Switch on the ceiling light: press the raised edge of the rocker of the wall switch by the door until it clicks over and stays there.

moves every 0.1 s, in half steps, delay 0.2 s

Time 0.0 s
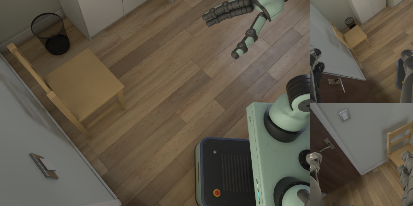C569 R561644363424551460474532591152t500408677i515590678m485590678e698614364 L567624243462567564592529524152t500592677i515409678m485409678e665623170

hold
R494500494
R483502486501498502500
R466504473503494501500
R448506462505492503500
R431508448508488504500
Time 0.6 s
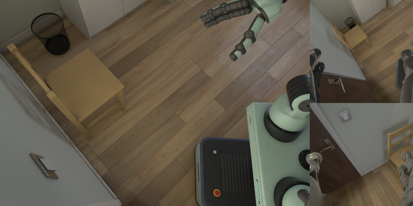C569 R557645360424551459472531591152t500408677i515590678m485590678e695613365 L568624243462567564592529524152t500592677i515409678m485409678e665623169

R419510437508486506500
R414512433511482507500
R411512431511480509500
R411514431513478508500
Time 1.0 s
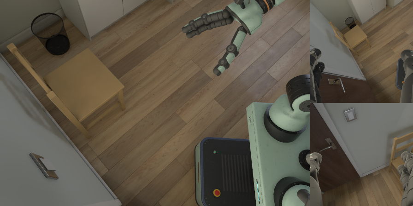C569 R539647345428552454460523589152t500408677i515590678m485590678e680609371 L567624243462567564592529524152t500592677i515409678m485409678e665623169

R413514429514476510500
R411514430514476510500
R411514430514474510500
R411516431514474510500
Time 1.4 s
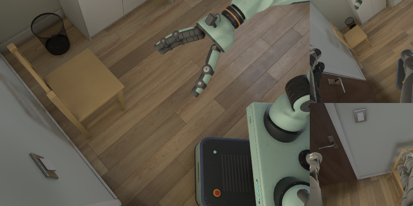C569 R523650332433552448446513583152t500408677i515590678m485590678e658608375 L567624243462567564592529524152t500592677i515409678m485409678e665623169

R413518429514474510500
R413520429514476510500
R413520429514478510500
R415522428512478511500
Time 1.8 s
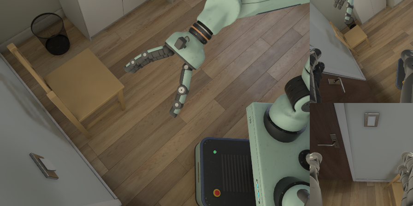C569 R504654317440554441430501572152t500408677i515590678m485590678e633611374 L567624243462567564592529524152t500592677i515409678m485409678e665623169

R417524430511478509500
R417528430511480509500
R417532430509484508500
R421534430506488506500
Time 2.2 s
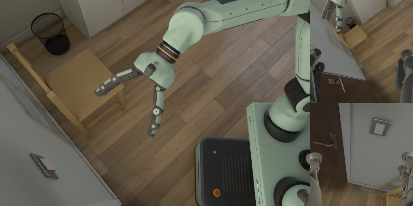C569 R487659302447557437420491559152t500408677i515590678m485590678e610619368 L567624243462567564592529524152t500592677i515409678m485409678e665623169

R429536434506492505500
R440534443503496503500
R454530454
R469524468499500503500
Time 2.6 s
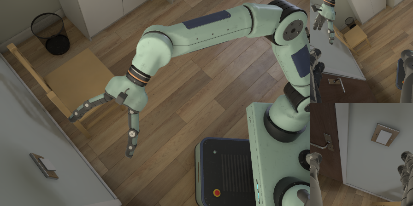C569 R472667288450558436416486552152t500408677i515590678m485590678e591630358 L567624243462567564592529524152t500592677i515409678m485409678e665623170

R481518481
R490510488
hold
hold
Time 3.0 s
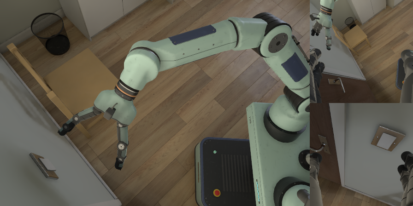C569 R467671283450557435416486552152t500408677i515590678m485590678e586634354 L567624243462567564592529524152t500592677i515409678m485409678e665623170

hold
hold
R499508496
R498518492
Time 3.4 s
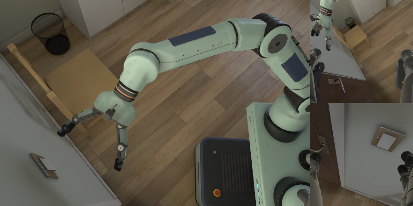C569 R467671283450557435416486552152t500408677i515590678m485590678e587634354 L567624243462567564592529524152t500592677i515409678m485409678e665623170

R495532485
R493542477
R491548471
R488548470
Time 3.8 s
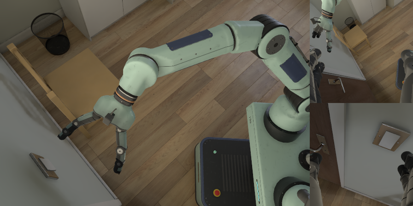C569 R466677280450557435416486552152t500408677i515590678m485590678e585635353 L567624243462567564592529524152t500592677i515409678m485409678e665623170

R486546469
R483544467
R482534468
R479522473
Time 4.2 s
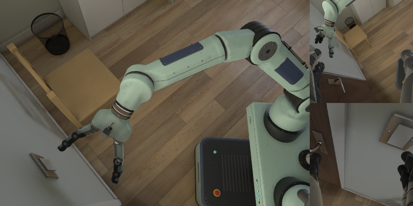C569 R462688272450557435416486552152t500408677i515590678m485590678e580640350 L567624243462567564592529524152t500592677i515409678m485409678e665623170

R481514479
R484506482
R487502485
R488500487
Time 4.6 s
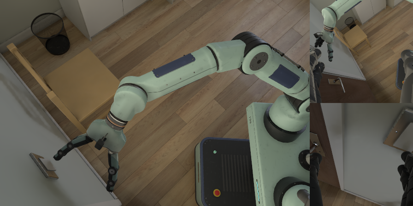C569 R459690268450557435416486552152t500408677i515590678m485590678e576645345 L567624243462567564592529524152t500592677i515409678m485409678e665623170

R486500490
R487498492
R488500489
R491502490
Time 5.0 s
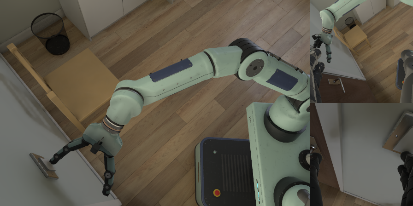C569 R456690266449557435416486553152t500408677i515589678m485590678e575647342 L568624244462567564592529524152t500592677i515409678m485409678e665623170

R493500490
Ri500503499
hold
Ri500505498
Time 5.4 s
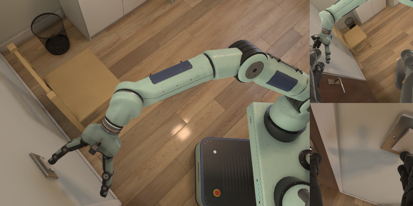C569 R456690266448557436418486555152t500408677i515588679m485590678e575647341 L568624244462567564592529524152t500592677i515409678m485409678e665623169

hold
R501502496i500506498
R509502503
R523498520i500505498
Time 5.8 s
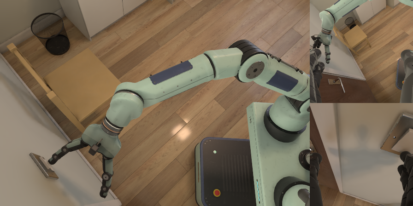C569 R456690265448557436418486555152t500408677i515589678m485590678e575647341 L568624243462567564592529524152t500592677i515409678m485409678e665623169

R540494540i500501500
R553486557i500498501
R563480566i500497501
R566474570
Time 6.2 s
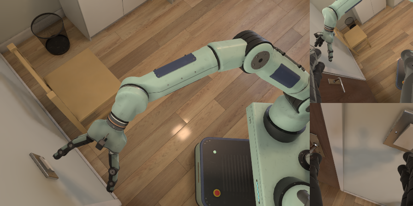C569 R463689272449557435417485553152t500408677i515593677m485590678e580640350 L567624243462567564593529524152t500592677i515409678m485409678e665623170

R563468568
R557466562
R547470550
R535478537
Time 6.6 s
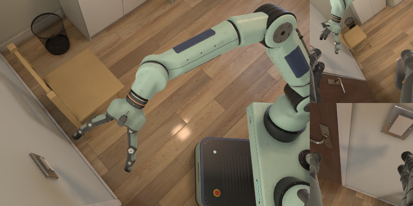C569 R476683286449557435417485553152t500408677i515590678m485590678e593629363 L567624244462567564593529524152t500592677i515409678m485409678e665623170

R522484524
R512490513
R506496505
hold
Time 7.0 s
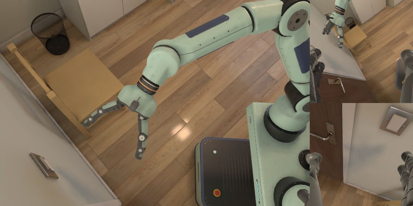C569 R481679292449557435416486553152t500408677i515591678m485590678e599626367 L567624243462567564593529524152t500592677i515409678m485409678e665623170

hold
hold
hold
hold
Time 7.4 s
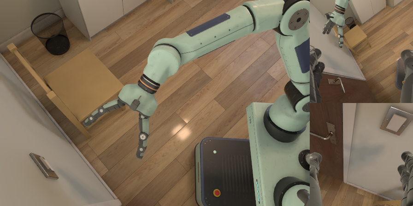C569 R482679292450557435416486552152t500408677i515590678m485590678e599626367 L567624243462567564592529524152t500592677i515409678m485409678e665623170

hold
hold
hold
hold
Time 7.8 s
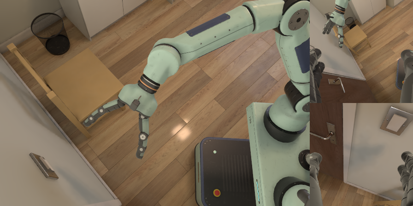C569 R482679292450557435416486552152t500408677i515590678m485590678e599626367 L567624243462567564592529524152t500592677i515409678m485409678e665623170

done
